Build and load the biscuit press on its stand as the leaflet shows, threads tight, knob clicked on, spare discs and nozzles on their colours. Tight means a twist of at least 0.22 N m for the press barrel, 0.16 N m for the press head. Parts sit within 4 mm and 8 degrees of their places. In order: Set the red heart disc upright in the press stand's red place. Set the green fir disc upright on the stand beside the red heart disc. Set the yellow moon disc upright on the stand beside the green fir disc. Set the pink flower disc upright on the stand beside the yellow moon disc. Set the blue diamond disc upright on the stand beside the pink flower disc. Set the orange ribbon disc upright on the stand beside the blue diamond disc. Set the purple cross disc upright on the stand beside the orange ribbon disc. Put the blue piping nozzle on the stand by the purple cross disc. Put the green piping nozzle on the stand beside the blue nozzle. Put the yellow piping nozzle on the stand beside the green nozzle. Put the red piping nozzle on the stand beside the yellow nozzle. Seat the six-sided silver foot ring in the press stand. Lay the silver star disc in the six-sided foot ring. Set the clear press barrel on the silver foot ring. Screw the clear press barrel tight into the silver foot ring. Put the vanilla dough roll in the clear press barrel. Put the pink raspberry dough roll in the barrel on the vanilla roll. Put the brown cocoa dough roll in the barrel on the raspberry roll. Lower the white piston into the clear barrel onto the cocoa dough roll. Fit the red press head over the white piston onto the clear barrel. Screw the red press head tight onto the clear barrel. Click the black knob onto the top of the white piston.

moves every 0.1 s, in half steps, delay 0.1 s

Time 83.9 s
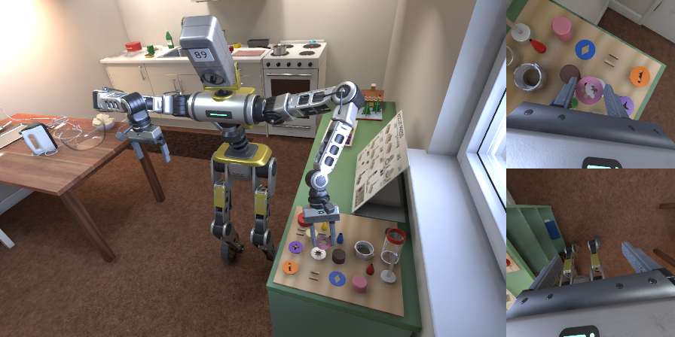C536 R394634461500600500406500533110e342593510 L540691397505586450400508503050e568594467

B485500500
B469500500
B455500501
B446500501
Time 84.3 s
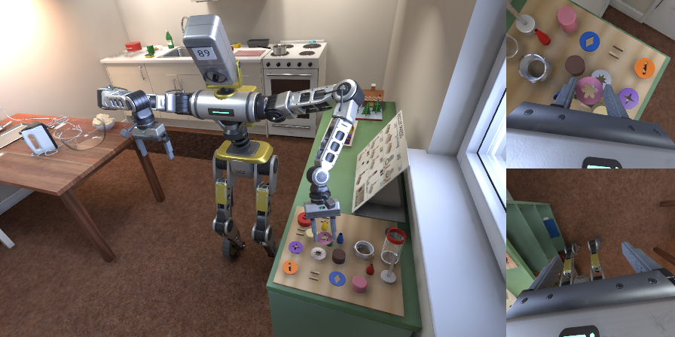C536 R397635469500600500406500533110e345593516 L542691405505587450400508503050e570594473

B443500501
B445500501
B452500501
B463500500
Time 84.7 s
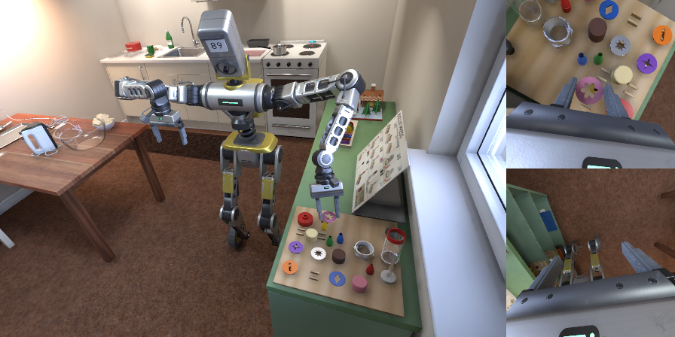C536 R405634492500600500405500532110e352593538 L551691429505586450400508502050e578594496

B478500500
hold
hold
hold
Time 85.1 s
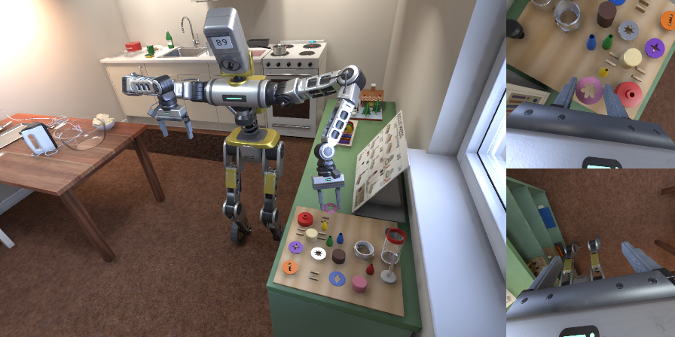C536 R408634500500600500405500532110e356593548 L554691437505586450400508502050e582594507

hold
hold
hold
hold
L506500516505502497500
